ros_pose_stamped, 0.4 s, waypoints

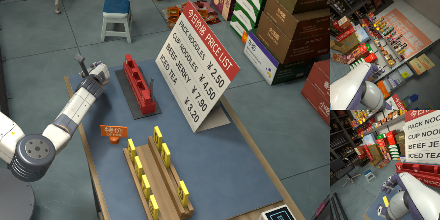R 545 -142 121, -11 84 -53, 99 10 -3, 34, tips 15 23 123, 23 72 125, 6 72 125, -10 40 66, -21 39 59. L 512 87 386, 71 -70 12, -70 -71 -5, 96, tips 15 12 123, 21 -106 124, 4 -106 125, -13 -107 122, -28 -104 102. Camera 113 -1129 1069, 43 52 -74, 80 -59 5
right_pose: {position: {x: 0.5452, y: -0.1419, z: 0.1210}, orientation: {x: -0.592, y: -0.643, z: -0.314, w: 0.371}}
right_gripper: {position: 0.0338}
right_thumb: {thumb_x: 0.0154, thumb_y: 0.0234, thumb_z: 0.1235}
right_index: {index_x: 0.0235, index_y: 0.0722, index_z: 0.1253}
right_middle: {middle_x: 0.0060, middle_y: 0.0723, middle_z: 0.1245}
right_ring: {ring_x: -0.0101, ring_y: 0.0403, ring_z: 0.0656}
right_little: {little_x: -0.0212, little_y: 0.0390, little_z: 0.0590}
left_pose: {position: {x: 0.5117, y: 0.0866, z: 0.3856}, orientation: {x: 0.608, y: -0.268, z: 0.698, w: 0.267}}
left_gripper: {position: 0.0960}
left_thumb: {thumb_x: 0.0151, thumb_y: 0.0120, thumb_z: 0.1231}
left_index: {index_x: 0.0211, index_y: -0.1056, index_z: 0.1242}
left_middle: {middle_x: 0.0039, middle_y: -0.1062, middle_z: 0.1253}
left_ring: {ring_x: -0.0126, ring_y: -0.1069, ring_z: 0.1215}
left_little: {little_x: -0.0282, little_y: -0.1044, little_z: 0.1022}

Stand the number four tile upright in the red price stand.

right_pose: {position: {x: 0.5429, y: -0.1407, z: 0.1195}, orientation: {x: -0.654, y: -0.581, z: -0.352, w: 0.333}}
right_gripper: {position: 0.0376}
right_thumb: {thumb_x: 0.0154, thumb_y: 0.0204, thumb_z: 0.1245}
right_index: {index_x: 0.0235, index_y: 0.0732, index_z: 0.1253}
right_middle: {middle_x: 0.0060, middle_y: 0.0733, middle_z: 0.1255}
right_ring: {ring_x: -0.0101, ring_y: 0.0403, ring_z: 0.0666}
right_little: {little_x: -0.0212, little_y: 0.0390, little_z: 0.0600}
left_pose: {position: {x: 0.5119, y: 0.0867, z: 0.3855}, orientation: {x: 0.608, y: -0.268, z: 0.698, w: 0.267}}
